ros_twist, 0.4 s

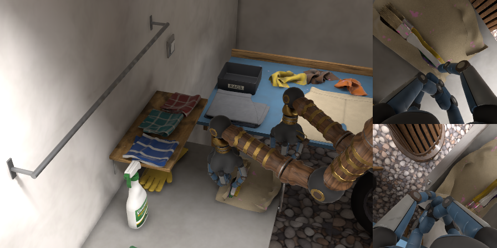R 378 -279 960, 0 20 -98, 100 -1 0, 0, tips 0 -10 178, -25 0 113, 0 9 177, 14 0 153. L 558 -80 965, -12 -7 -99, -99 1 12, 32, tips 0 24 177, -25 0 113, 0 -28 180, 16 0 149. Base. Camera 279 1205 2206, 27 -76 -59, -95 -32 -1

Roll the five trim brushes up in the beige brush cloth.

right_twist: {linear: {x: 0.000, y: 0.000, z: 0.000}, angular: {x: 0.00, y: 0.00, z: 0.00}}
right_gripper: {position: 0.000}
right_thumb: {thumb_x: 0.000, thumb_y: 0.000, thumb_z: 0.000}
right_index: {index_x: 0.000, index_y: 0.000, index_z: 0.000}
right_middle: {middle_x: 0.000, middle_y: 0.000, middle_z: 0.000}
right_ring: {ring_x: 0.000, ring_y: 0.000, ring_z: 0.000}
left_twist: {linear: {x: -0.001, y: 0.010, z: 0.000}, angular: {x: -0.01, y: -0.02, z: 0.00}}
left_gripper: {position: 0.038}
left_thumb: {thumb_x: 0.000, thumb_y: 0.000, thumb_z: 0.000}
left_index: {index_x: 0.000, index_y: 0.000, index_z: 0.000}
left_middle: {middle_x: 0.000, middle_y: -0.013, middle_z: -0.003}
left_ring: {ring_x: 0.000, ring_y: 0.000, ring_z: 0.000}
cmd_vel: {linear: {x: 0.000, y: 0.000}, angular: {z: 0.000}}
